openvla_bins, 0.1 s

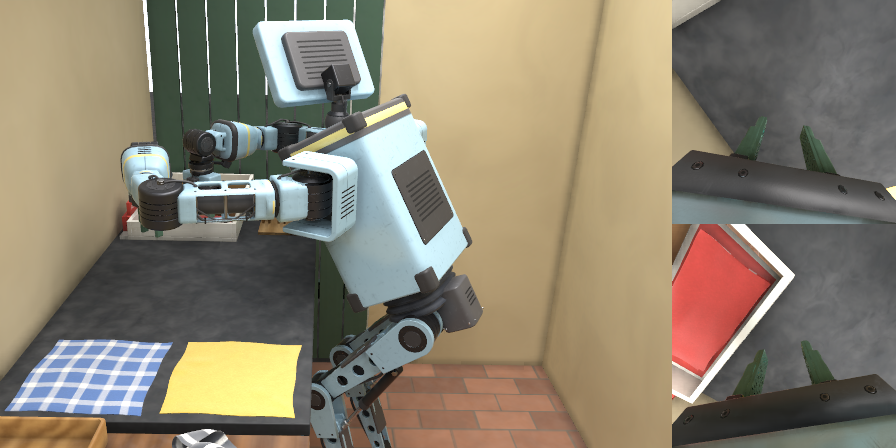R -387 -36 1864, -1 93 37, 82 22 -53, 47. L -498 16 1718, -3 93 36, 82 23 -52, 47. Base. Camera 1569, 3 -93 -36

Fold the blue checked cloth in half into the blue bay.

128 128 128 128 128 128 110 128 128 128 128 128 128 110 123 134 132
